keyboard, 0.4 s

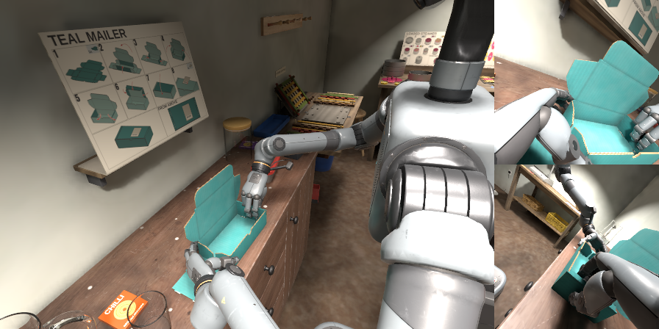R 7 592 711, -8 98 -16, -43 -18 -88, 3, tips 16 37 122, 24 58 124, 6 57 123, -14 43 56. L -108 586 540, 38 42 83, 90 2 -43, 96, tips 15 13 121, 30 -113 119, 6 -112 122, -18 -110 119. Base. Camera 626, -2 49 87, 100 4 0

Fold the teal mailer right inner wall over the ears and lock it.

R> a1 f6 w1 x3 thumb -2 -10 5 index 1 5 2 middle 0 4 2 L> x1 thumb -1 -2 1 index 0 2 1 middle 0 1 1
